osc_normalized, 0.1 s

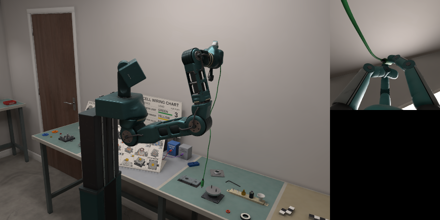R 399 200 1743, -7 97 24, -85 -19 49, 16, tips 0 22 125, 14 8 156, -10 6 153. Base. Camera 647 -1036 1805, -36 89 -28, 93 38 3

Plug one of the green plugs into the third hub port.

[0.000, 0.000, 0.000, 0.000, 0.000, 0.000, 0.98, 0.000, 0.000, 0.000, 0.000, 0.000, 0.000, 0.000, 0.000, 0.000, -0.195, 0.004, -0.073]
